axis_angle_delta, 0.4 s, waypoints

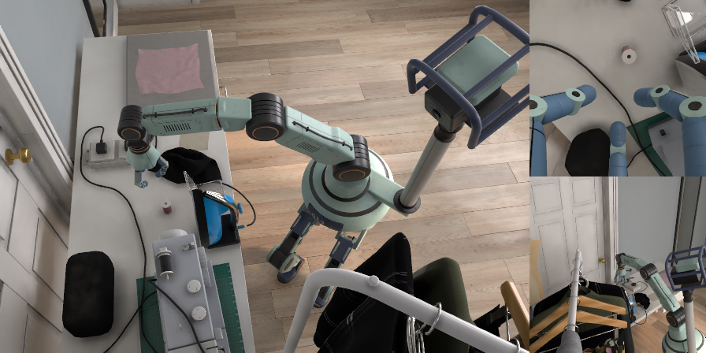R 381 -466 231, 0 1 -100, 19 98 1, 42, tips 0 -33 145, 23 14 144, -23 14 144. Camera 846 252 1479, -46 -29 -84, -59 81 4

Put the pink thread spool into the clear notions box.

position: 0.0 -0.1 -9.1; rotation: -0.33 0.62 -0.72 0.7; gripper: 6.6; thumb: 0.0 -0.8 0.2; index: 1.2 0.7 0.3; middle: -1.2 0.7 0.3
